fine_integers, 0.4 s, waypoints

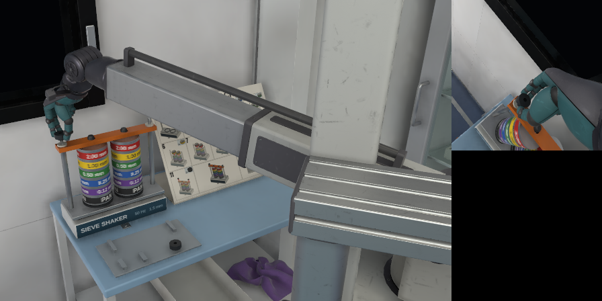R 291 878 284, 1 0 -100, 37 93 1, 24, tips 15 27 122, 24 67 123, 6 66 123, -8 29 64, -17 31 56. Base. Camera -677 154 814, 86 26 -45, 30 -96 2
29090,87783,28351,5972,30776,78,2414,1517,2728,12157,2362,6733,12335,579,6551,12273,-777,2863,6400,-1712,3125,5645,0,0,0

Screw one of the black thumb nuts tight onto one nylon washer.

29109,87750,27328,5970,30778,62,961,1548,3819,11859,2300,6074,12169,607,6009,12082,-803,2870,6329,-1648,3114,5758,0,12,-1
